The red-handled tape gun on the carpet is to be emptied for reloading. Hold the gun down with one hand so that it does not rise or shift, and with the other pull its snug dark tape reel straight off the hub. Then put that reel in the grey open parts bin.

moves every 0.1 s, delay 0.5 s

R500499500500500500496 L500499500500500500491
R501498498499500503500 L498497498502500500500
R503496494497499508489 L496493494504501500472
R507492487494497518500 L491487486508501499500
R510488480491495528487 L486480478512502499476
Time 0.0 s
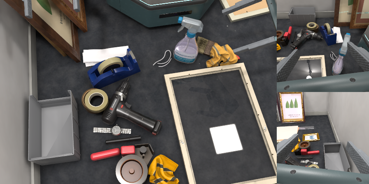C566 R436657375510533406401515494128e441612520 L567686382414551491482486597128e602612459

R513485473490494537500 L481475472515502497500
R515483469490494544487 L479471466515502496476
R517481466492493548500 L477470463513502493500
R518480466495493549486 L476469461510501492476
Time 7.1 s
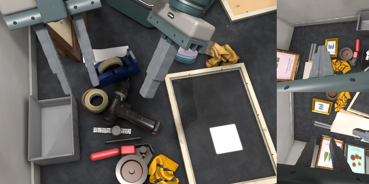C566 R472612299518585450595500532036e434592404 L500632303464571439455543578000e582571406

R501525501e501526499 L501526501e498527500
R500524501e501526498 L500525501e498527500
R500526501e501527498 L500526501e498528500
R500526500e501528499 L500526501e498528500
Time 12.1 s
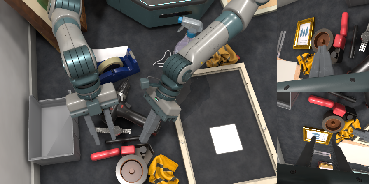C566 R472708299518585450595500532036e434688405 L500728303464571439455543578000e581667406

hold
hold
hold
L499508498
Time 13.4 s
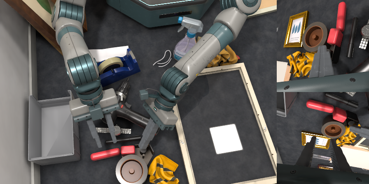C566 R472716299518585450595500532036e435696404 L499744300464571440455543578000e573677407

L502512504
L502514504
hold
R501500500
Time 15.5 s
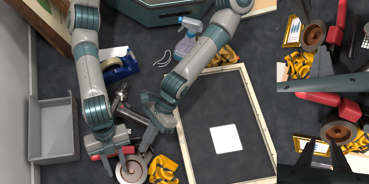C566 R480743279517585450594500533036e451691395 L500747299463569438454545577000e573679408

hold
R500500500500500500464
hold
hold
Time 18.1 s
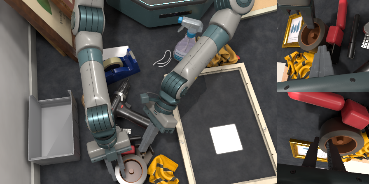C566 R480748277517585450595500533021e453690394 L500747299462569438454545577000e573679408

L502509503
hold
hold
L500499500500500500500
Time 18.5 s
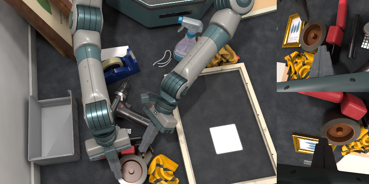C566 R480740277517585450595500533000e452689394 L500747299462569438454545577000e573679408

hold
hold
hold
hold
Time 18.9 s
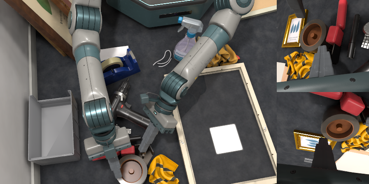C566 R480738277517585450595500533000e451689393 L500747299463569438455544577000e572679408

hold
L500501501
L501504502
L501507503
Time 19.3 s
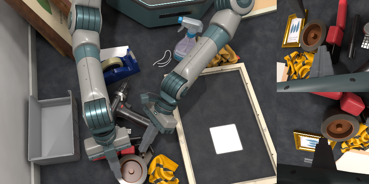C566 R480738277517585450595500533000e451689393 L500747299463569438454544577000e573679408

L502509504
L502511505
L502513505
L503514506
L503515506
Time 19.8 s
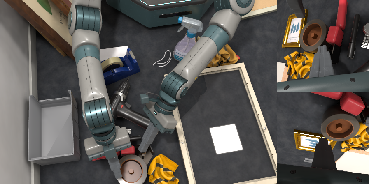C566 R480737277517585450595500533000e451689393 L500747299462569438454545577000e573679408

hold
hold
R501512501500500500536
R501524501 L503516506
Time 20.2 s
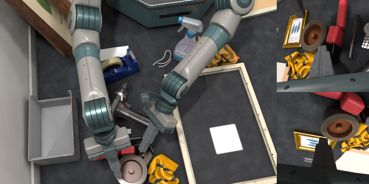C566 R480737277517585450595500533000e451689393 L500747299462568437454546576000e573680409

R501532501
R501531501
R500527501
R500523501
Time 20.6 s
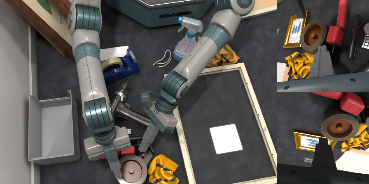C566 R480738277517585450595500533013e452689393 L500747299462567436454546576000e574680409

R500516500
hold
hold
R500500500500501500464
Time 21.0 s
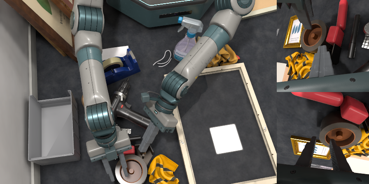C566 R481748277517585450595500533036e453691394 L500747299462567436454546576000e574681409

hold
hold
hold
hold
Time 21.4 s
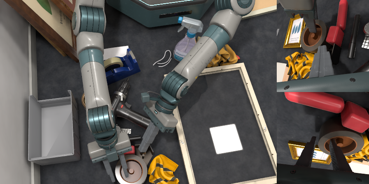C566 R481752277517585450594500533036e454691395 L500747299462567436454546576000e574681409

hold
R501498500
R501495500
R500492500
R500488500
R500484500
R500480501
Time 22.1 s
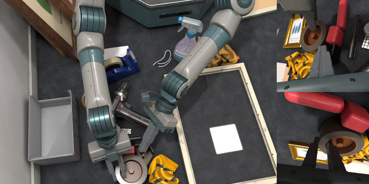C566 R481752277517585450595500532021e455691395 L500747299462567436454546576000e574681409

R500476501
R500474500
R500476500
R500480500 L503515506
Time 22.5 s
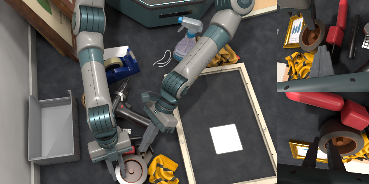C566 R481749277517585450595500532021e454691395 L500747299462567436454546576000e574681409

R500485500 L502507504
R500489500 L501499502
L501497501
hold
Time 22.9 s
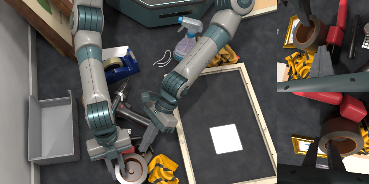C566 R481742277517585449595500532021e452690394 L500747299462567436454546576000e574681409

R500496501 L500497501
L500497501
hold
hold
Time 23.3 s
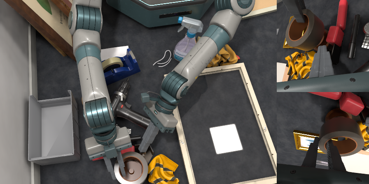C566 R481737277517585450595500532021e452689393 L500747299462568437454545577000e573680408

R500499500
hold
hold
hold
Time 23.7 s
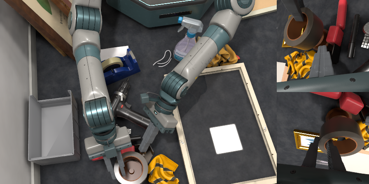C566 R481737277517585450595500532021e451689394 L500746300463569438454544577000e573679408

R500496500 L499496500
R500490500e500490499 L499490500e497491500
R500480500e500481499 L500481500e498482500
R500470500e500473499 L500471501e500474500
R500465501e501470499 L501466501e501471499
R500466501e501470499 L500466501e500471500
R500468501e501470499 L500468501e499471500
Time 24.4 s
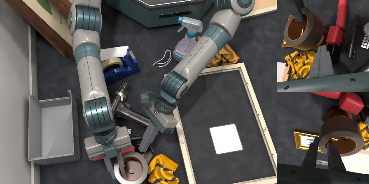C566 R481736277517585450595500532021e451689393 L499745299463569438455544577000e573678408

R500473501e502471499 L500473501e497472501
R501480501e502476500 L501481501e495477501
Re501486500
hold
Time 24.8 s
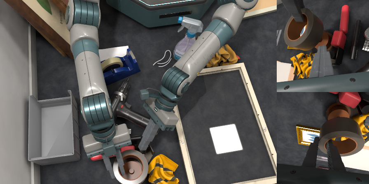C566 R481726277517585450595500532021e451680393 L499736299463569438455544577000e574669408

hold
hold
R500497500
hold
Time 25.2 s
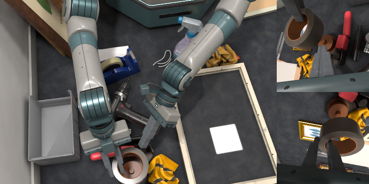C566 R481719277517585450595500532021e451672393 L500729300463569438455544577000e573661408

R499498501 L500497501
R492497507500505500500 L502491505e508505502
R484497514500510500500 L506483510e519511504
R476496522500516500500 L509476515e527516507
R471496527500520500500 L511473516e526517508
R467496531500523500500 L510474514e520517509
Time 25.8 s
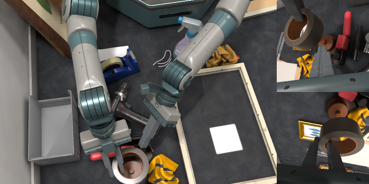C566 R481719277517585450595500532021e451671393 L500729300463569438455544577000e573661408

R465496532500524500500 L508478512e513516509
R464496534500524500500 L505485508e506511507
R463495534500525500500
R463495535500525500500
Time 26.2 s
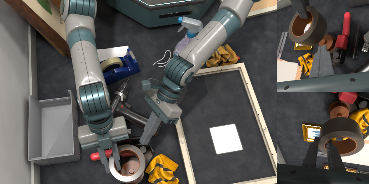C566 R476719282511585448598500521021e447677399 L501724303463569438455544577000e581665410

R464496535501525500500
R464496535501525500500
R464495535501525500500
R464495535500526500500
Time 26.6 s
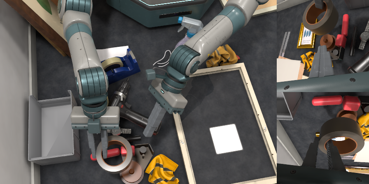C566 R464718292497585447600500494021e442685407 L503717306463569438455544577000e584669412

R464495536500526500500 L501499500
R464496536500526500500
R464496536500525500500 L501499500500500500540
R465496536501525500500 L500498500500500500540
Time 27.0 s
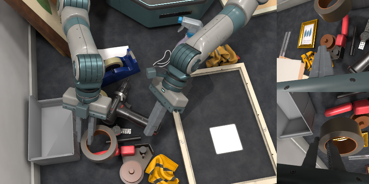C566 R452717303482585450594500466021e440690413 L504717307463569438455544577000e584670412

R466496536501524501500 L500498500500500500540
R469496533501522501500 L500498501500500500540
R473496529500519501500 L500499501500500500540
R478496524500516500500 L500499501500500500540
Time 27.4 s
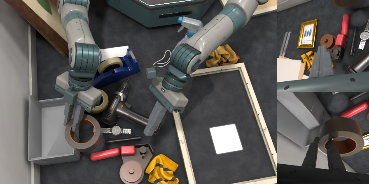C566 R440716315469585457581499441021e439693418 L504717307463569438455544577000e584670412

R482497520500514500500 L500499500500500500539
R488497513
R494498507500505500500
hold
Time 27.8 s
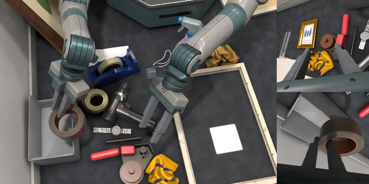C566 R429715326459585467563500422021e438696422 L504717307463569438455544577090e584669412

hold
hold
hold
hold
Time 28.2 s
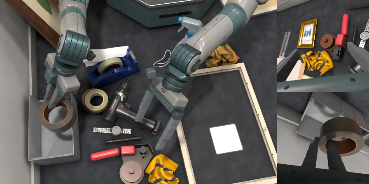C566 R423714332455585473551500414021e438696423 L504717307463570439455544577128e584669412

R500497500
R501496500
hold
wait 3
R489500495500500501500
